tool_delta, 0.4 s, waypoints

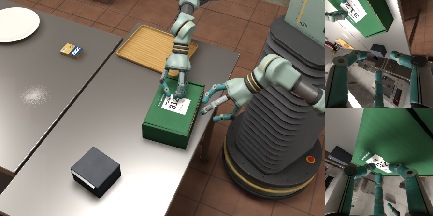R 71 1029 927, -12 75 -65, 98 -1 -19, 27, tips 0 -17 146, 19 24 149, -15 9 146. L 175 911 757, -71 70 -6, 67 66 -35, 59, tips 0 38 147, 33 -19 146, -33 -19 147. Base. Camera 2019, 2 77 64, 100 -3 0

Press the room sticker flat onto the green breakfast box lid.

R487447523501501500508t500501499i519493503m500499500 L500500502500500500499t500500500i500499500m500500500 B500500500
